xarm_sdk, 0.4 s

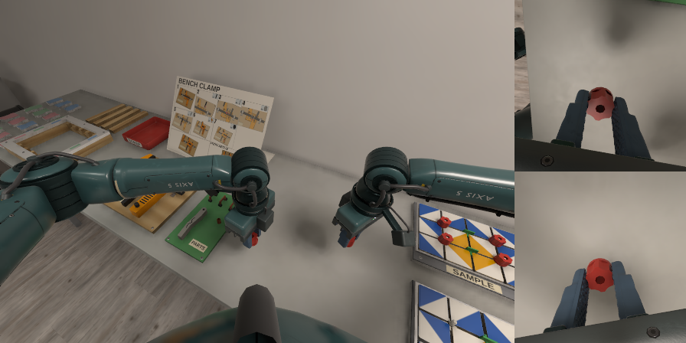R 382 -210 120, 1 0 -100, -53 85 0, 25. L 387 12 116, 0 0 -100, 82 -58 0, 25. Base. Head 0 42. Camera 112 0 571, 74 0 -67, 0 -100 0
right.set_servo_cartesian([382.1, -209.8, 120.4, -179.9, 0.5, -148.3])
right.set_gripper_position(197)
left.set_servo_cartesian([387.4, 11.6, 115.7, 179.8, 0.0, 54.8])
left.set_gripper_position(197)
base.move(0.0, 0.0, 0.0)
head.move(-0.1, 42.4)

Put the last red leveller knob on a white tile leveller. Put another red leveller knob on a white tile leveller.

right.set_servo_cartesian([366.6, -201.3, 119.3, -180.1, 0.1, -142.8])
right.set_gripper_position(0)
left.set_servo_cartesian([399.4, -0.6, 115.7, 179.9, 0.0, 75.9])
left.set_gripper_position(2)
base.move(0.0, 0.1, 0.0)
head.move(-0.2, 42.4)
